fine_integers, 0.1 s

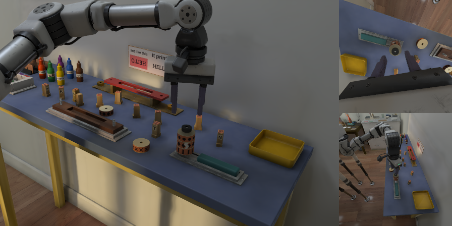R 696 -190 142, 0 -1 -100, -60 80 -1, 50. Camera 135 -619 475, 68 59 -44, 67 -74 5
69557,-18983,14152,-9917,29789,-143,5007

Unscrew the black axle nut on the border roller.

70100,-18762,12104,-7429,30513,-144,5007
